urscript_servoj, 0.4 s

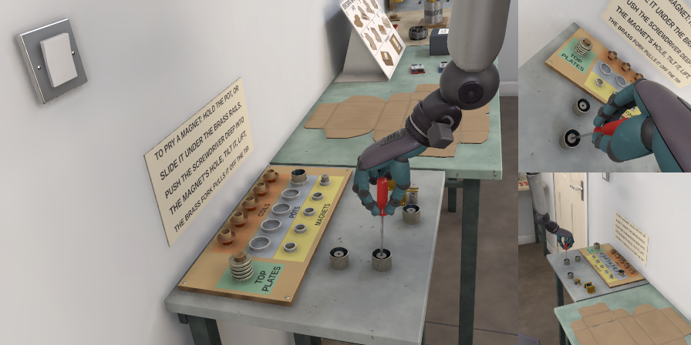R joints -16 41 -7 133 -1 -34 8, 445 68 105, 5 1 -100, 99 9 5, 7, tips 15 36 124, 23 56 125, 6 59 125, -11 43 56, -22 42 51. Torso joints 788. Base. Camera 242 772 554, 46 -77 -44, -88 -44 -15
servoj([-0.2709, 0.7239, -0.1226, 2.3238, -0.0151, -0.5974, 0.1317])
rq_move(237)
set_thumb([0.015, 0.036, 0.124])
set_index([0.023, 0.056, 0.125])
set_middle([0.006, 0.059, 0.125])
set_ring([-0.011, 0.043, 0.056])
set_little([-0.022, 0.042, 0.051])
set_torso([0.788])
set_base([0.000, 0.000, 0.0000])

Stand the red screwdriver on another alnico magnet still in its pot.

servoj([-0.4010, 0.7215, -0.1777, 2.2922, 0.1294, -0.5097, 0.0547])
rq_move(255)
set_thumb([0.013, 0.049, 0.120])
set_index([0.022, 0.055, 0.125])
set_middle([0.005, 0.047, 0.119])
set_ring([-0.011, 0.043, 0.055])
set_base([0.000, 0.000, -0.0003])
